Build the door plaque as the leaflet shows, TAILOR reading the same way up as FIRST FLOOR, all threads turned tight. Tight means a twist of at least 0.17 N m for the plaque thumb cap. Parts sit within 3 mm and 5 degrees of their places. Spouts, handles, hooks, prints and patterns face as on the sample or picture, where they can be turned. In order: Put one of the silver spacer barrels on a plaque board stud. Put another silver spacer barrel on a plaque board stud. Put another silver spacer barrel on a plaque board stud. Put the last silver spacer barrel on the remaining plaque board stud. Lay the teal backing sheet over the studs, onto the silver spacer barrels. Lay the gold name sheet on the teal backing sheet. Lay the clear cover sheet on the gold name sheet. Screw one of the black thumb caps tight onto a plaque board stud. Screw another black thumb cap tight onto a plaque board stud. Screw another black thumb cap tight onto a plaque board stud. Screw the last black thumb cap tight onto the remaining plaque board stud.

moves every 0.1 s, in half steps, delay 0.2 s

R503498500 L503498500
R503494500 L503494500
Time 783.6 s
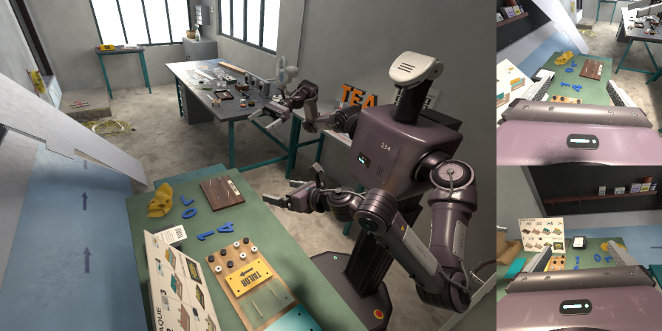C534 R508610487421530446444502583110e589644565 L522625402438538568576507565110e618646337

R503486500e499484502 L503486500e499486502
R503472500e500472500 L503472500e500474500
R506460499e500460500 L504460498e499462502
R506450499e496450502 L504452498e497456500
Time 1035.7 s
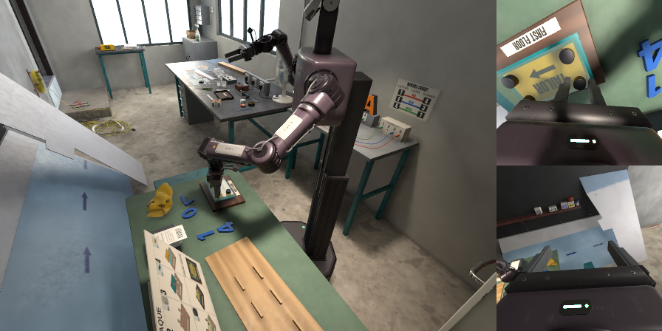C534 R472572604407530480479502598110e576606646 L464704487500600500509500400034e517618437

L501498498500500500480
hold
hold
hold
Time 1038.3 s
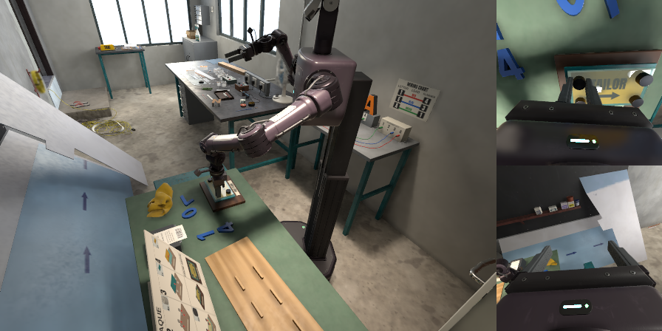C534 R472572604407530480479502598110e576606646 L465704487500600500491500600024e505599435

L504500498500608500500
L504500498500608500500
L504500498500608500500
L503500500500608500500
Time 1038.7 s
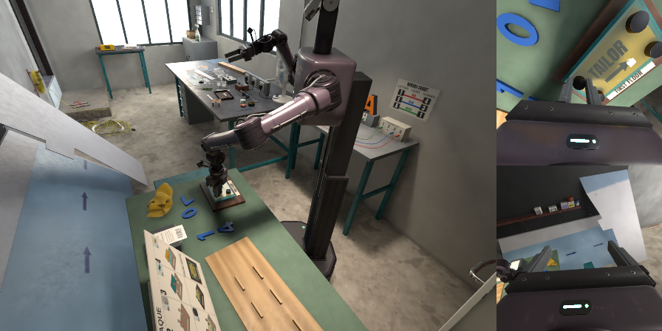C534 R472572604407530480479502598110e576606646 L465704487500600500567500575024e502593437

L503500500500606500500
L503500500500606500500e484470523
L503500500500608500500
L503500500500608500500
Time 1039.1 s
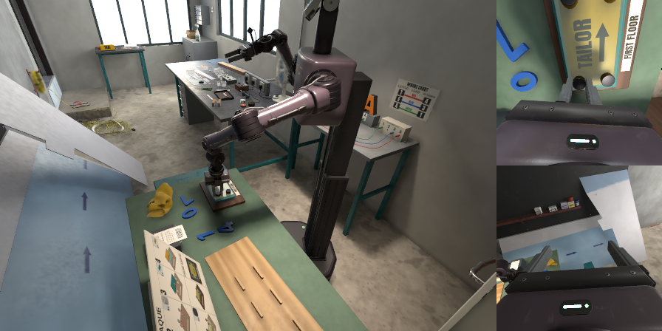C534 R472572604407530480479502598110e576606646 L465704486500600500600500503024e499586440

L503500500500608500500
L503500500500600500510
L503500500500562500509
L503500500500522500500
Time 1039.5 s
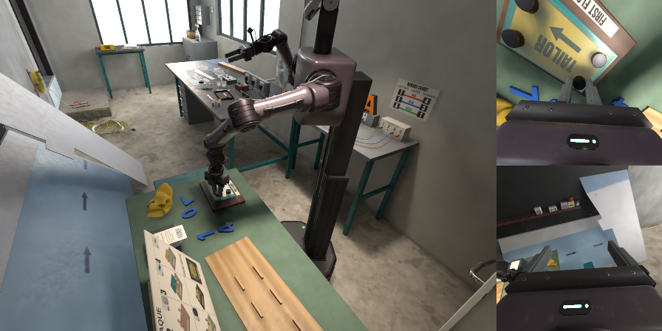C534 R472572604407530480479502598110e576606646 L465704487500600500572500431024e496580445

hold
hold
hold
hold
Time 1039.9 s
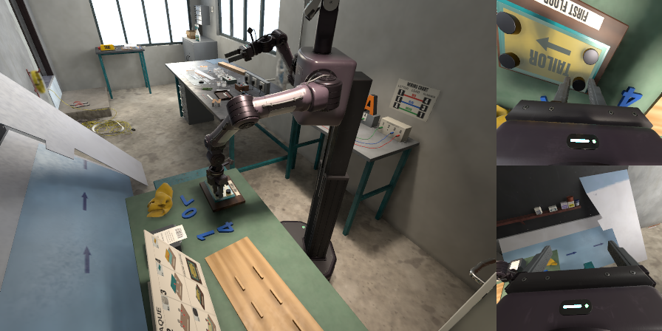C534 R472572604407530480479502598110e576606646 L465704487500600500565500424033e496580446

hold
L503498497502492501500
L503498497502454501500
L501498498500414500500
L501500498500396500500
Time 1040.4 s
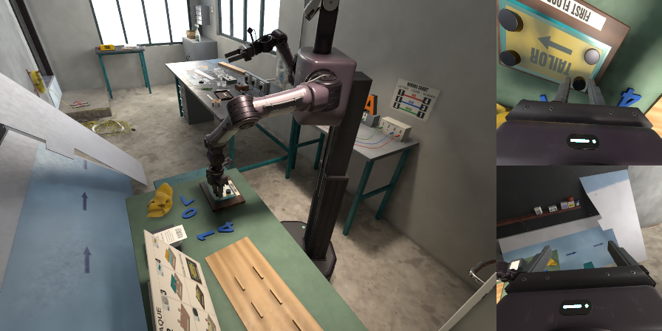C534 R472572604407530480479502598110e576606646 L465704487500600500576501435033e496581444

L501500498500392500500
L504498498500392500500
L503498497500392500500
L503500497500392500500
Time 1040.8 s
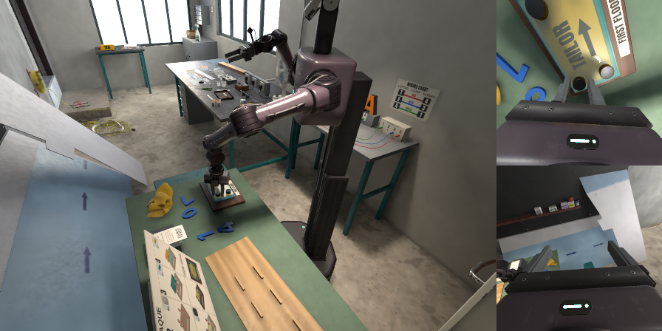C534 R472572604407530480479502598110e576606646 L465704487500600500600500509033e499587440

L503500500500392500500
L503498500500392500500
L501498498500392500500
L501500498502392501500e509522495
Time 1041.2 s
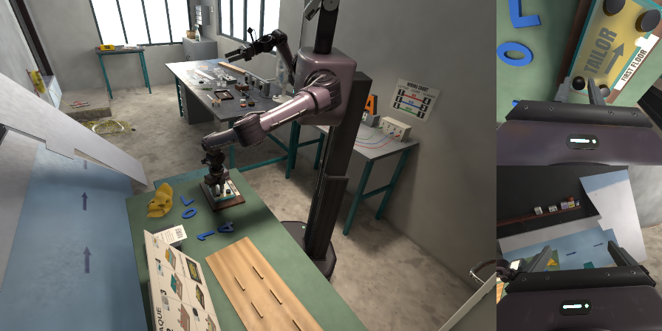C534 R472572604407530480479502598110e576606646 L465704487500600500561500579033e502594437

L501500498502392501500
L501498498500392500500
L504498498500392500500
L504498498500392500500
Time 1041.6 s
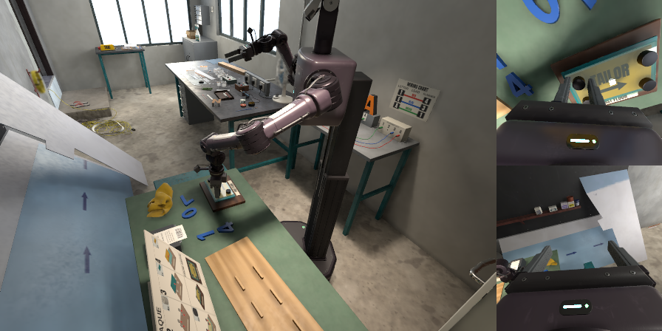C534 R472572604407530480479502598110e576606646 L465704487500600500483500599033e505599435

L503500500501392498500
L501500498501392498500
L501498498500392500500
L501498498500392500500
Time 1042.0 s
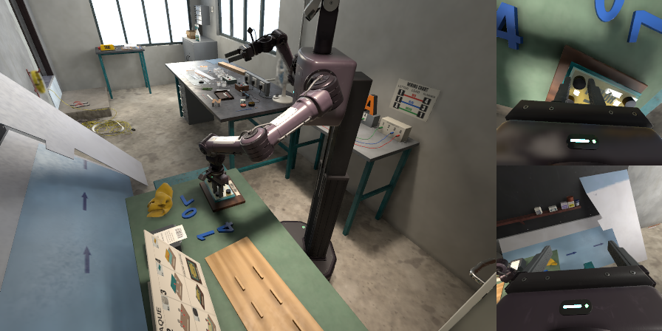C534 R472572604407530480479502598110e576606646 L465704487500600501417500555033e508605434

L504500498500392500500e507518504
L503500500500392500500
L501498498500392500500
L501498498500392500500
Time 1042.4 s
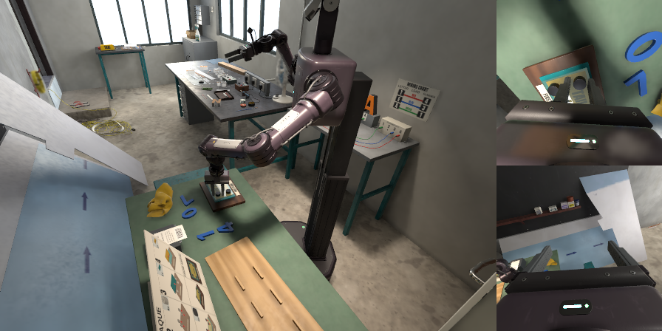C534 R472572604407530480479502598110e576606646 L465704487500600500403500477033e511609434

L503498500500392500500
L504498498500392500500
L503500500500392500500
L501500498501392498500
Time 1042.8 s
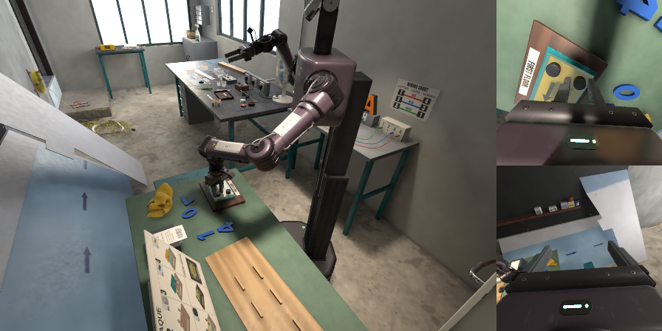C534 R472572604407530480479502598110e576606646 L465704487500600500451500413033e514614435

L501498498500400500500
L503498497500438500500
L503498500502478501500
hold
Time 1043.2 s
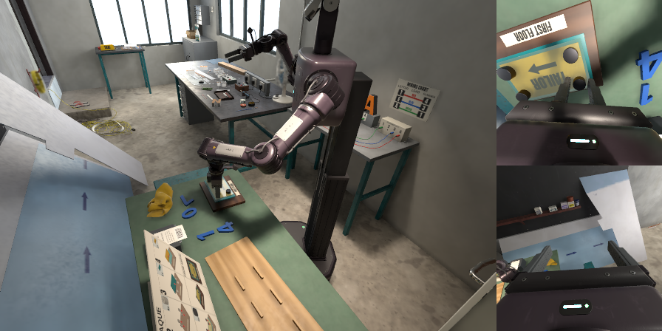C534 R472572604407530480479502598110e576606646 L465704487500600500516500401033e517618437

L501500498500500500481
L501500498
hold
hold
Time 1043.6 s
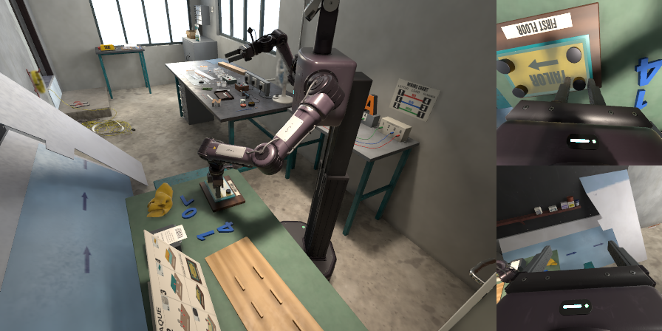C534 R472572604407530480479502598110e576606646 L465704487500600500518500402033e517618437

hold
hold
hold
hold
hold
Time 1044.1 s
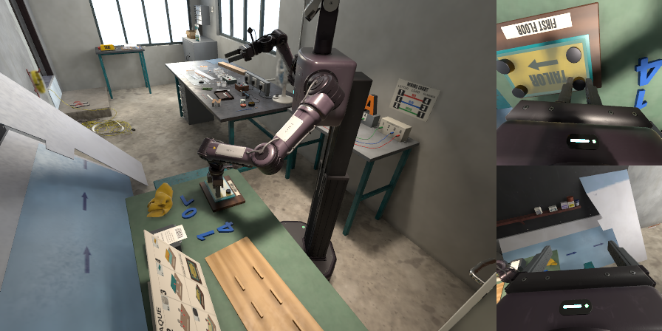C534 R472572604407530480479502598110e576606646 L465704487500600500518500402024e517618437

L501498498502546501500e490484497
L501498498502592501500
L501498498500606500500
L503498500500606500500
L503498500500608500500
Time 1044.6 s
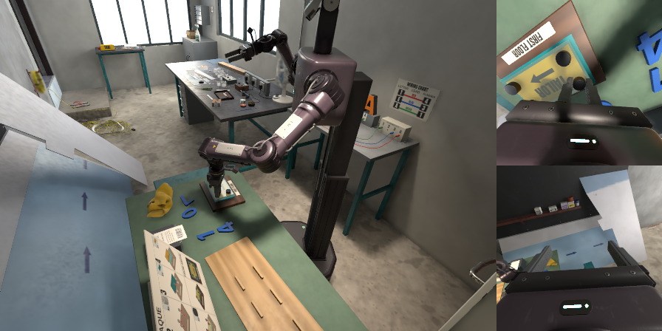C534 R472572604407530480479502598110e576606646 L465704487500600500465500406024e515615436

L503498500500608500500
L503498500500608500500
L503498500500608500500
L502498501500608500500e482474500
